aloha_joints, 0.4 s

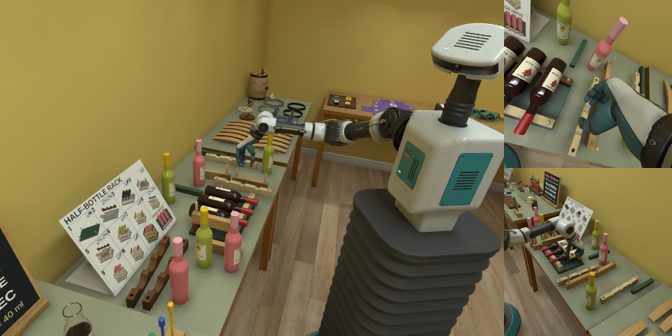R joints 11 61 72 61 -67 20, 414 -623 178, -11 29 -95, 83 -50 -25, 34, tips 15 22 124, 21 71 125, 4 72 126, -12 72 122, -27 74 109. Torso joints 441. Base. Camera 647 702 902, -17 -86 -48, -99 15 7
[0.187, 1.057, 1.258, 1.068, -1.166, 0.349, 0.36, 0.015, 0.022, 0.124, 0.021, 0.071, 0.125, 0.004, 0.072, 0.126, -0.012, 0.072, 0.122, -0.027, 0.074, 0.109, 0.441, 0.000, 0.000, 0.000]

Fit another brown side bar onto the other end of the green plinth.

[0.185, 1.058, 1.263, 1.066, -1.167, 0.354, 0.35, 0.015, 0.022, 0.124, 0.021, 0.071, 0.125, 0.004, 0.072, 0.126, -0.012, 0.072, 0.122, -0.027, 0.074, 0.109, 0.441, 0.005, 0.004, -0.025]
